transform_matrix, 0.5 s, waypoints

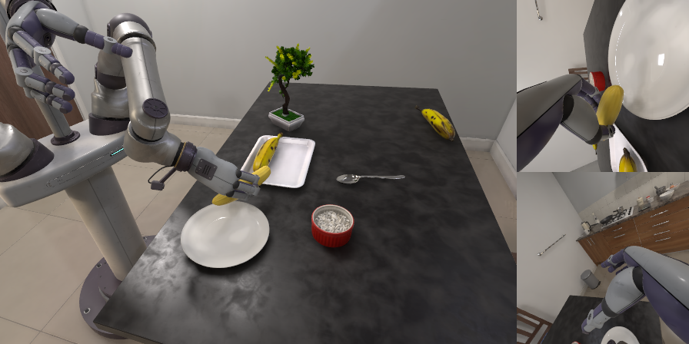R 612 -92 411, 81 36 -46, 39 -92 -5, 106, tips 16 -12 136, 28 115 137, 5 116 138, -18 116 134. L 664 122 73, 7 77 -64, -99 13 5, 31, tips 17 -25 137, 24 -72 138, 5 -73 137, -13 -67 134. Camera 1052 -283 523, -52 61 -59, 79 61 -6
right matrix: 0.437 0.389 0.811 0.612 0.141 -0.920 0.365 -0.092 0.888 -0.045 -0.457 0.411; gripper: 0.106; thumb: 0.016 -0.012 0.136; index: 0.028 0.115 0.137; middle: 0.005 0.116 0.138; ring: -0.018 0.116 0.134
left matrix: -0.124 -0.990 0.069 0.664 -0.628 0.132 0.767 0.122 -0.769 0.052 -0.638 0.073; gripper: 0.031; thumb: 0.017 -0.025 0.137; index: 0.024 -0.072 0.138; middle: 0.005 -0.073 0.137; ring: -0.013 -0.067 0.134

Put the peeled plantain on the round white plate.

right matrix: 0.437 0.389 0.811 0.612 0.141 -0.920 0.366 -0.092 0.889 -0.046 -0.456 0.411
left matrix: -0.243 -0.944 0.223 0.674 -0.594 0.327 0.735 0.033 -0.767 0.047 -0.640 0.068; gripper: 0.016; thumb: 0.016 -0.037 0.135; index: 0.023 -0.063 0.136; middle: 0.005 -0.069 0.137
